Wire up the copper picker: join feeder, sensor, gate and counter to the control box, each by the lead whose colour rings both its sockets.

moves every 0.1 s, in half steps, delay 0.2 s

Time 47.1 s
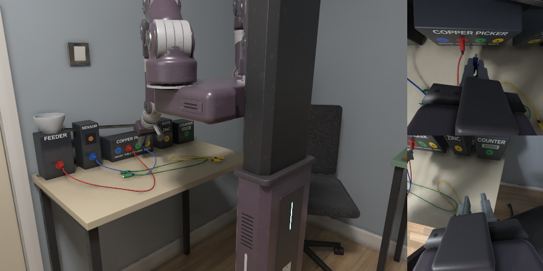C516 R511576592448582525543500590026e542460575 L433601558466579550583500556011e460489509

L435536477500474502500
L448530504500480502500
L463516515500490500500
L473504518
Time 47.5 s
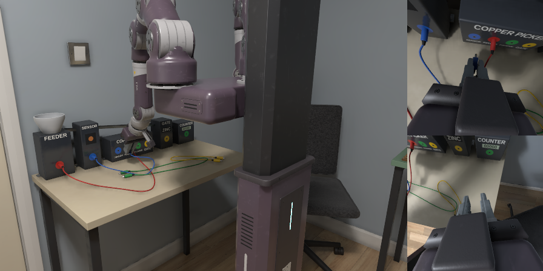C516 R512576592448582525543500590026e542460575 L421606548459580544573500568011e452492506

L479500514
L487498507
hold
hold
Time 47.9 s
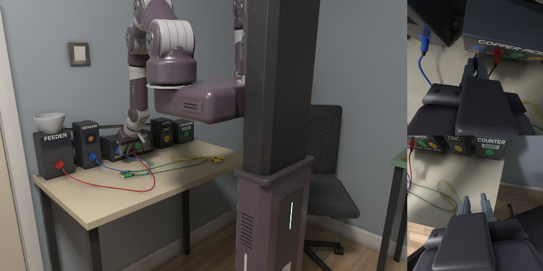C516 R512576592448582525543500590026e542460575 L415607552458580543572500570011e449496507

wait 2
L498498502
L496498506
L491498509
L489498509
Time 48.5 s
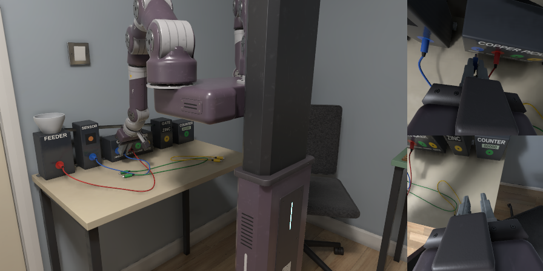C516 R512576592448582525543500590026e542460575 L415607553458580543572500570011e449496507

L489496507
L489496509
L487496513
L483496517
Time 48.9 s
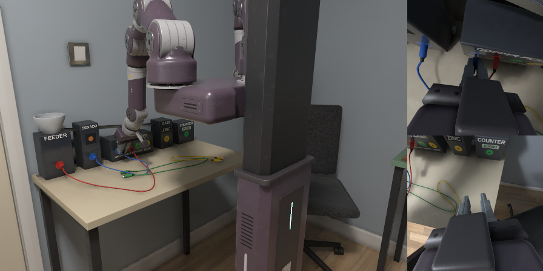C516 R512576592448582525543500590026e542460575 L413607555458580543572500570011e448496507

L478496520
L474494524
L476494522
L481494519506498504500
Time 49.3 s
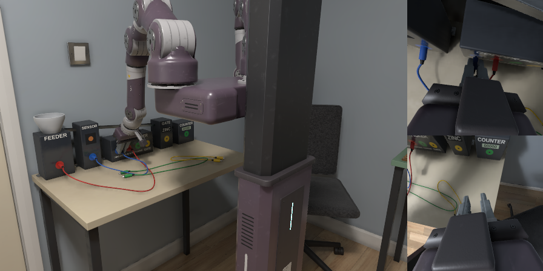C516 R512576592448582525543500590026e542460575 L412607556459581542572500570011e447497508

hold
hold
L487494511
L494496506
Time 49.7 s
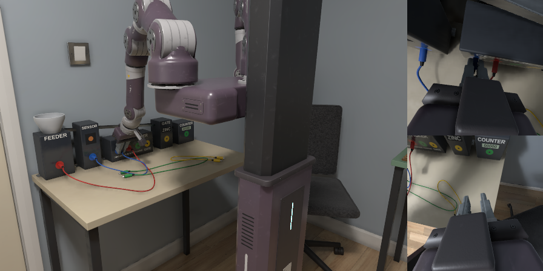C516 R512576592448582525543500590026e542460575 L411607556460582541572500570011e447497508

L500496500
L502496496
L502496496
hold
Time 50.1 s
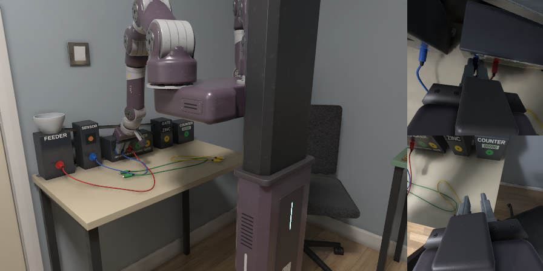C516 R511576592448582525543500590026e542460575 L411607556458581542571500570011e447497508

L502496496
hold
R500498496500502500500 L502496496500500500515
R500500494500512500500
